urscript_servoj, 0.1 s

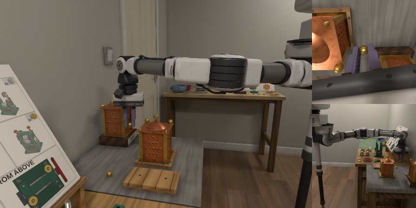R joints -46 93 89 76 -93 -92 48, 844 83 934, 1 0 -100, 98 21 1, 17. Torso joints 643. Base. Camera 557 794 1188, 24 -94 -23, -97 -24 -2
servoj([-0.8050, 1.6237, 1.5485, 1.3323, -1.6156, -1.5986, 0.8311])
rq_move(216)
set_torso([0.643])
set_base([0.000, 0.000, 0.0000])

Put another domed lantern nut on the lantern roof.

servoj([-0.8254, 1.6390, 1.5551, 1.3495, -1.6348, -1.5982, 0.3720])
rq_move(255)
set_base([0.000, 0.000, -0.0001])
